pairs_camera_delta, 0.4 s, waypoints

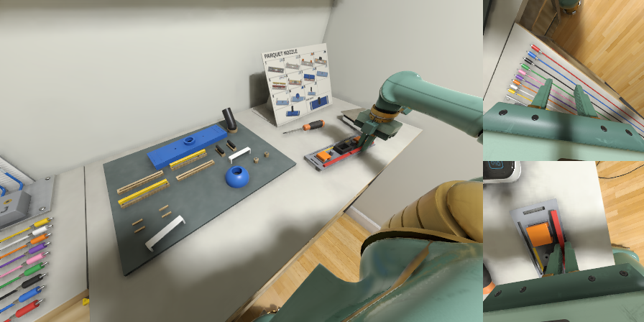R 443 -52 592, 5 70 71, 46 61 -64, 7. L -470 207 139, 0 71 70, -51 60 -61, 43. Base. Head -37 44. Camera 404, 0 -72 -70

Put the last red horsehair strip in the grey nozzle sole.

R: position x=+0 y=+0 z=+1 rotation rx=-0.3 ry=-0.3 rz=+0.3 grip=+13 | base forward=+0 left=+0 turn_left=+0.0
